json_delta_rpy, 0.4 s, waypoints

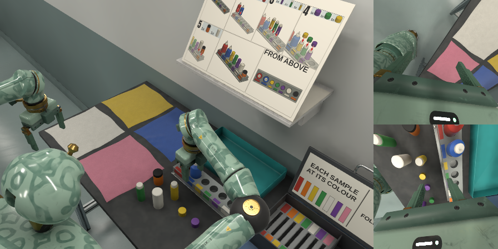R 572 -144 155, 1 1 -100, 94 -34 1, 55. L 438 331 221, 0 -1 -100, 100 0 0, 110. Base. Camera -45 -443 962, 67 35 -66, 46 -89 0

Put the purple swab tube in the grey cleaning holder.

{"right": {"position": {"x": -117.7, "y": -92.0, "z": -9.8}, "rotation": {"roll": -0.5, "pitch": 1.0, "yaw": 0.0}, "grip": 0.48}, "left": {"position": {"x": -0.1, "y": -0.1, "z": 0.1}, "rotation": {"roll": 0.1, "pitch": 0.0, "yaw": 0.0}}}
